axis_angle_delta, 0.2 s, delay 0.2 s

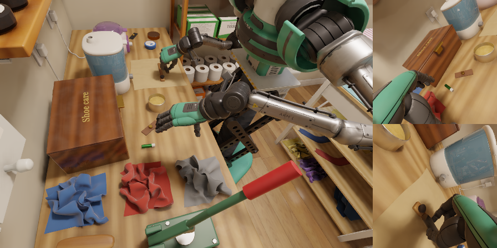R 353 -201 51, 2 -41 -91, 100 5 -1, 6, tips 16 33 124, 16 62 126, 7 45 63, -11 43 56, -22 42 51. L 391 261 156, 8 -4 -100, -90 42 -9, 96, tips 15 12 123, 21 -106 124, 4 -106 125, -13 -107 122, -28 -104 102. Base. Camera 492 596 614, -21 -59 -78, -97 22 10

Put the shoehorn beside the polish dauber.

right position: -0.5 -0.1 -2.4; rotation: -0.34 0.00 0.94 2.3; gripper: 0.0; thumb: 0.0 1.0 -0.3; index: 0.1 -1.0 -0.3; middle: 0.0 0.0 0.0; ring: 0.0 0.0 0.0; little: 0.0 0.0 0.0
left position: 0.0 0.0 0.0; thumb: 0.0 0.0 0.0; middle: 0.0 0.0 0.0
base: 0.0 0.0 0.0
